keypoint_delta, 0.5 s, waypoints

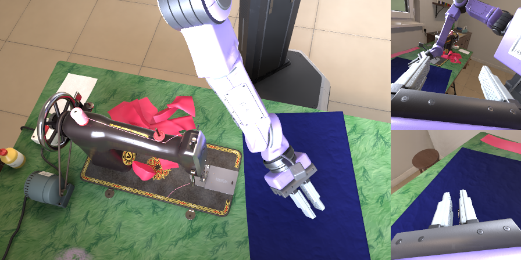R 195 782 158, 53 53 -66, -78 0 -62, 18. L 507 510 449, -99 7 -11, -12 -2 99, 94. Camera 839, -8 91 42, 100 9 0

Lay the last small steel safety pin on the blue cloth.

R500438500501501500501501500 L500500500
